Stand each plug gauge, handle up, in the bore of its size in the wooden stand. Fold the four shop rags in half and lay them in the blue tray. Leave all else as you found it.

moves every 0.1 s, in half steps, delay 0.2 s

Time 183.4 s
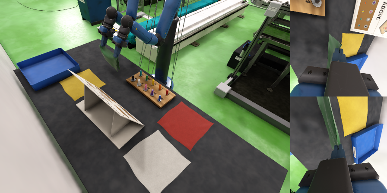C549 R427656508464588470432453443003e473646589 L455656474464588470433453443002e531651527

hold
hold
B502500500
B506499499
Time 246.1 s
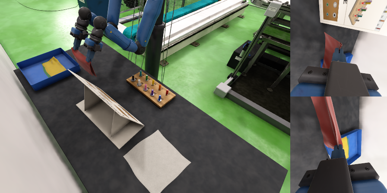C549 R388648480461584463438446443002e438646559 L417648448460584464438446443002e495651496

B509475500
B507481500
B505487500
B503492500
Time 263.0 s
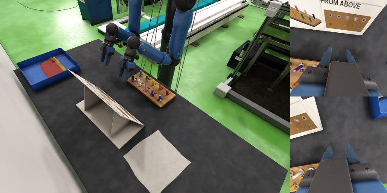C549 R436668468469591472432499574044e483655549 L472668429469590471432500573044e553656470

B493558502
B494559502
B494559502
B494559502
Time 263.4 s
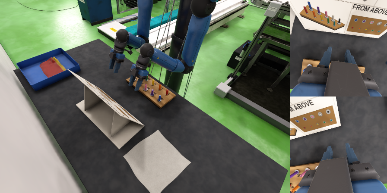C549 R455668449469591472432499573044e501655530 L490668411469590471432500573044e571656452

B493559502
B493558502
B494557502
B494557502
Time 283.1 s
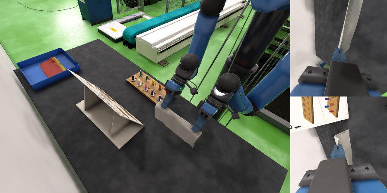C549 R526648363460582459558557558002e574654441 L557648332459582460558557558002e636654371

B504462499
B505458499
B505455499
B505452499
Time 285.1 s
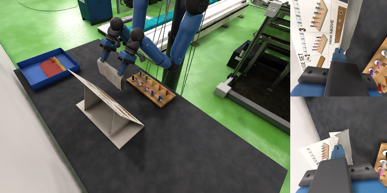C549 R436648452459582460559557557002e487654528 L466648421459582461559557557002e547654458

B506439498
B506441498
B506443498
B506447499
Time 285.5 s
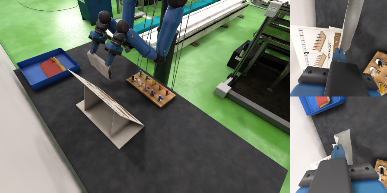C549 R416648473459582460560557556002e467654549 L446648442458582461560557556002e527654478

B505450499
B505453498
B505456498
B504460499
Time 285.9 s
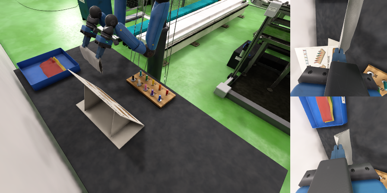C549 R399648491458582460560557556002e450654567 L428648460458582461560557556002e510654495

B503464499
B503469499
B503473499
B503477500
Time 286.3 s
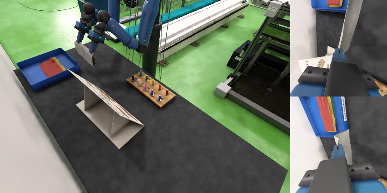C549 R387648503458582461560557556002e438654580 L416648472458582461560557556002e497654508

B502482500
B501486500
B501491499
B501496500
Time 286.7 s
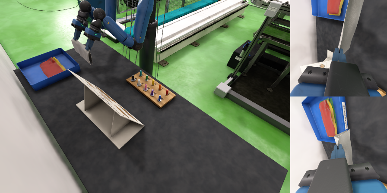C549 R378648512458582461560557556002e430654588 L408648481458582461560557556002e490654516

hold
hold
hold
hold
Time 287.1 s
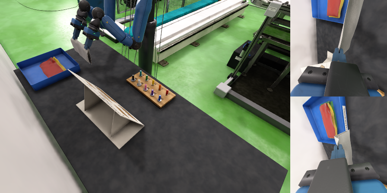C549 R377648514458582461560557556002e428654590 L406648483458582461560557556002e488654518

hold
hold
hold
hold
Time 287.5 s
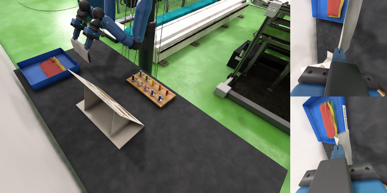C549 R377648514458582461560557556002e429654589 L406648482458582462560557556002e488654518

hold
hold
hold
hold
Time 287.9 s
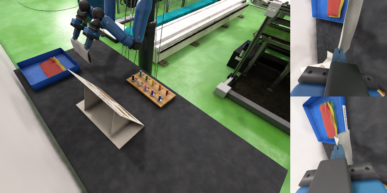C549 R377648514458582461560557556002e429654589 L406648482458582462560557556002e488654518

hold
hold
hold
R494500500 L494500500
R485500499 L485500499
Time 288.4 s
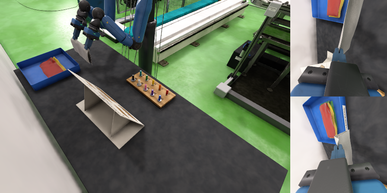C549 R377648514458582461560557556002e429654589 L406648482458582461560557556002e488654518

R473500499 L473500499
R461502497 L460502498
R446504496499500502500 L446504496497500501500
R436504496 L436502494
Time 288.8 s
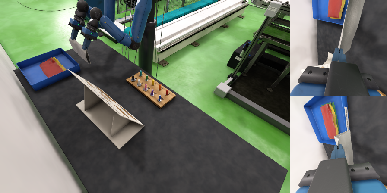C549 R373648513458582461560557556002e427653589 L402648482458582461560557556002e485654517

R430502494497500501500 L432502495499500504500
R430502494 L429502496
R429502496499500504500 L429502496499498502500
R430502494499498504500 L430502494497498501500
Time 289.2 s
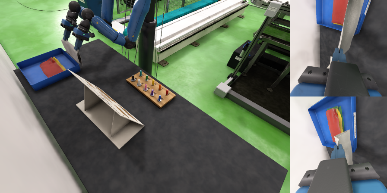C549 R358649512458581460560558555002e422652585 L388649481457581460559558555002e476651516

R430504494 L430504494
R430502494497500501500 L430504494499500504500
R432502488 L431504490
R433504485499500504500 L433504485497500503500
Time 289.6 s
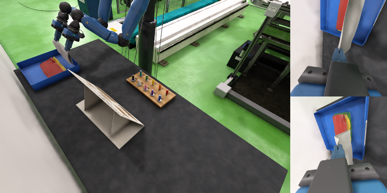C549 R342650511457581459558559556002e414649582 L372650479457581459559559555002e464647514

R434506476499500504500 L434506476
R436508471497500503500 L436506471499500504500
R437508467497500503500 L439506468499502504500
R440508466497500503500 L440508466497502503500
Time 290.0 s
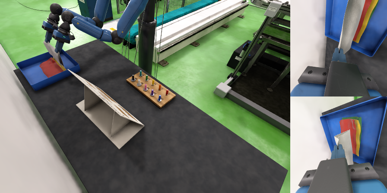C549 R327651506456579458558561555002e406645578 L357651475456579458557561555002e454641513

R441508464497500503500 L439508463497500503500
R440508466497500503500 L439508463497500503500
R440508466497500503500 L440510466498500506500
R440510466496500505500 L442512466498500506500
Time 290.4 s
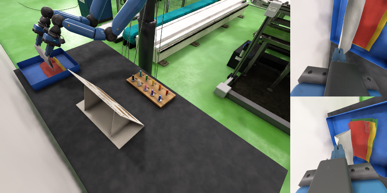C549 R313654498455578457557563554002e397639572 L343653467455578456557563553002e445633509

R446514468 L446514466497500503500
R453520470496500505500 L451520470497500503500
R465530475496500505500 L464530476496500505500
R476538483496500505500 L474538482495500507500
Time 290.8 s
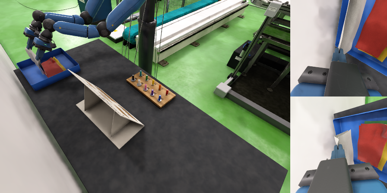C549 R300657491453576455555565552002e389631567 L330657460453576455555565552002e436624505

R487536489496500505500 L485536488496500505500
R494532492496500505500 L494530492497500503500
R498522495497500503500 L498522495497500503500
R501514498 L499516497
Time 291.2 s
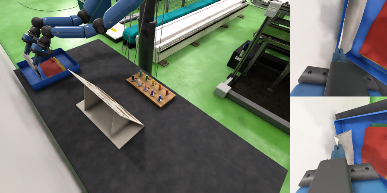C549 R295665487450573453553568550002e386628565 L325664456451573453553568550002e431618503

hold
hold
hold
R503502503 L505502504
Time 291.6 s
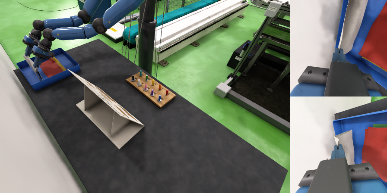C549 R295667487450572452552569550002e386628565 L324667456450572452552569550002e431617503

R508508507 L508508507
R517514512 L515514512501502498500
R521520518501500498500 L521518518503502499500
R522522521503500497500 L524524521503500499500
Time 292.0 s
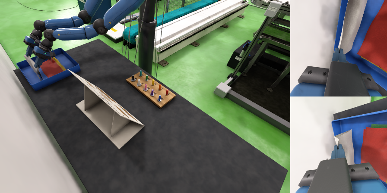C549 R296669488450572452552569550002e387629566 L325669457450572452552569550002e432618504

R524522521 L524524521503500499500
R526524522503500497500 L524524521503500497500
R524526521503500497500 L526526522
R522526521503500497500 L524526521503500497500
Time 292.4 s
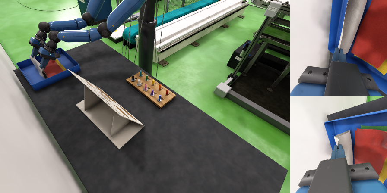C549 R301674493451574454554567551002e391634569 L331674461451574454554567551002e437625506

R524526521503500497500 L524526521504500495500
R524524521503500497500 L524526521504500495500
R524526523504500495500 L524526523504500495500
R524526523504500495500 L524524523504500495500
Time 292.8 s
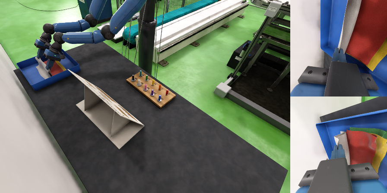C549 R306679497453576455555565552002e396638573 L335679465453576456555565552002e441630508

R524526521505500493500 L524526521504500495500
R524524523506500496500 L524526521504500495500
R524522523503500497500 L524522523504500495500
R524518521 L524516521503500499500
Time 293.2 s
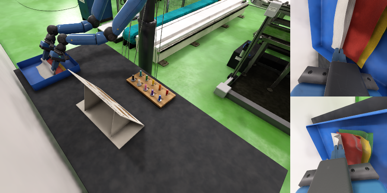C549 R311685502456579458558561555002e399642576 L341685470456579458558561554002e445634510

R521510518 L521510518499500502500
R514506514499500502500 L514506514
R508502507 L507502509
R503502503 L503500503499500502500
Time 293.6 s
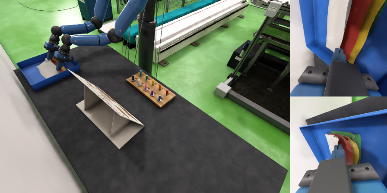C549 R316689507457580459558559555002e404645580 L346689476457580459558560555002e450638512

hold
R500500500
hold
R502498501499500502528 L502500501500500500528
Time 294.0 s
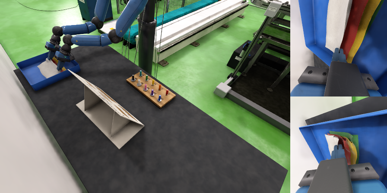C549 R317690507457580459558560555002e405646581 L347689476456580459558560555002e451639513

hold
hold
hold
hold
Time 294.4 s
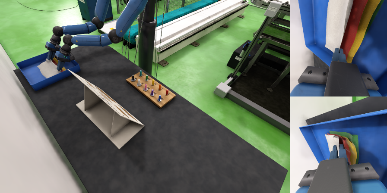C549 R317689507456580458557561555016e406646581 L347689476456580459558560555006e452639513

hold
R500498500 L500498500
R505492504 L505490504
R509482510 L509482510
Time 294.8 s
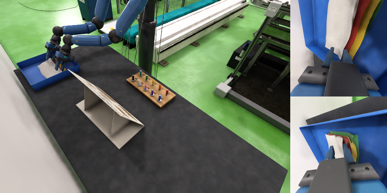C549 R317689507456580458557561555030e406646581 L347689476456580459558560555030e452639513

R516472514 L516474514
R521464518 L521464518
R525454524 L525454524
R528446529 L530446528
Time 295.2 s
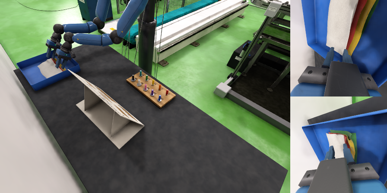C549 R319686509456580458557561555030e408647583 L349686478456580459558560555030e454641514

R532438530 L533438531
R535436532 L535436534
R534440529 L533440531
R529448525 L528448527
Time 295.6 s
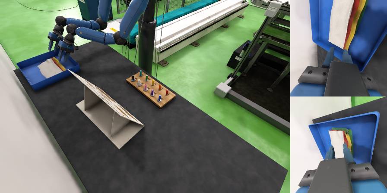C549 R326672516456579458557561555030e412650587 L356672485456580459558560555030e459644516

R521462518 L521464518
R512476513501500498500 L513478511
R504488506 L505488504
hold
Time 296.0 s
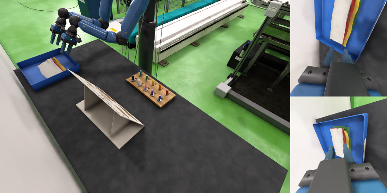C549 R332662522456579458557561555030e415651589 L362662490456580459558560555030e462646519

hold
hold
R508498503500500500505 L508496503500500500505
R513494507500500500521 L515494505500500500521
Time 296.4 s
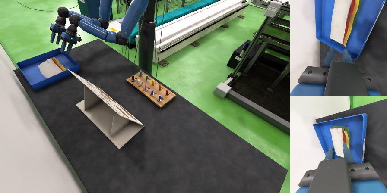C549 R332661522456580459558560555030e415651589 L362661491456580459558560555030e462645519

R523488513 L527490508
R534484517500500500536 L539484510500498500540
R541482521 L548482513500498500537
R545480523500500500524 L552478514500500500539
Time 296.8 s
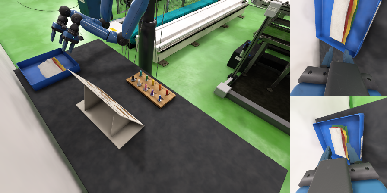C549 R335660523456580459558560555051e416652590 L365660491456580459558560555035e464647519

R543480522 L551480512
R536482519500500500507 L545484510499500497515
R525490513 L530488506
R514494507 L518494504
